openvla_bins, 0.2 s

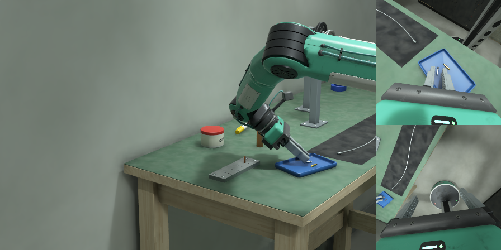R 767 -242 1729, 2 96 29, 99 -5 10, 110. L 310 85 1672, 75 66 7, -16 29 -94, 18. Camera 599, -1 -96 -29

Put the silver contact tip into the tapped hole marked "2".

128 128 128 128 128 128 255 128 129 128 128 128 128 42
